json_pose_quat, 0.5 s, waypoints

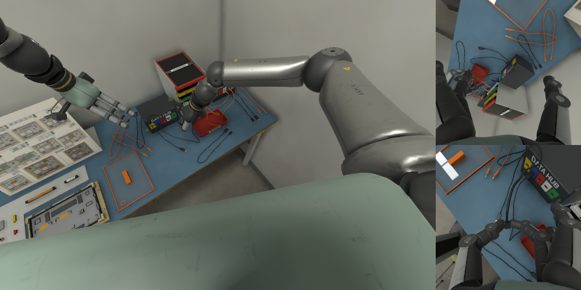R 566 70 177, 11 52 -85, 98 -19 2, 5, tips 0 -14 142, 23 77 145, 0 8 143, -23 78 145. L 547 295 333, 16 -13 -98, 58 81 -2, 126, tips 0 74 145, 23 -102 129, 0 -72 147, -23 -103 129. Base. Camera 121 -11 757, 47 -9 -88, -19 -98 0
{"right": {"position": [0.566, 0.070, 0.177], "rotation": [0.169, -0.740, -0.614, -0.217], "gripper": 0.005, "thumb": [0.000, -0.014, 0.142], "index": [0.023, 0.077, 0.145], "middle": [0.000, 0.008, 0.143], "ring": [-0.023, 0.078, 0.145]}, "left": {"position": [0.547, 0.295, 0.333], "rotation": [0.095, 0.303, 0.947, -0.040], "gripper": 0.126, "thumb": [0.000, 0.074, 0.145], "index": [0.023, -0.102, 0.129], "middle": [0.000, -0.072, 0.147], "ring": [-0.023, -0.103, 0.129]}, "base": [0.000, 0.000, 0.000]}

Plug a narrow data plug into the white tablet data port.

{"right": {"position": [0.575, 0.077, 0.225], "rotation": [0.106, -0.529, -0.797, -0.272], "gripper": 0.000, "thumb": [0.000, 0.018, 0.122], "index": [0.023, 0.078, 0.145], "middle": [0.000, -0.039, 0.100], "ring": [-0.023, 0.078, 0.144]}, "left": {"position": [0.520, 0.284, 0.309], "rotation": [0.051, 0.081, 0.984, -0.148], "gripper": 0.095, "thumb": [0.000, 0.058, 0.146], "index": [0.023, -0.103, 0.129], "middle": [0.000, -0.052, 0.147]}}
